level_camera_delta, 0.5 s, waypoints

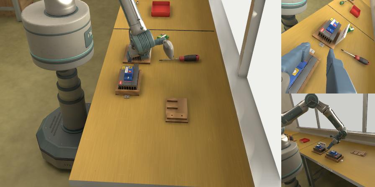R 0 780 1282, -2 69 72, 97 -17 18, 52. Base. Camera 1666, -1 62 79, 100 1 0

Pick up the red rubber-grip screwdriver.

R607509561461430474500 B500500500
